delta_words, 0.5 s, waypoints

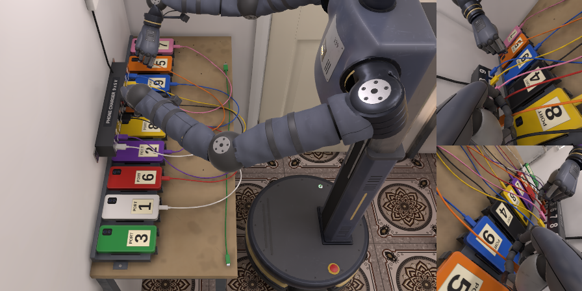R -246 1060 1100, -31 95 3, -1 2 -100, 0, tips 18 41 107, 20 52 108, 6 46 62, -10 44 56, -22 42 51. L -255 1030 859, -27 96 1, 13 5 -99, 0, tips 17 -41 107, 19 -53 108, 7 -45 62, -10 -44 56, -22 -42 51. Base. Camera 1144, 0 82 58, 100 0 0

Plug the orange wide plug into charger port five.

R right 0t501511493i501489493m500500499r500500500l500500500 L left 10 tipaway 0t503484489i503515490m500499500r500500500l500500500 B500500500
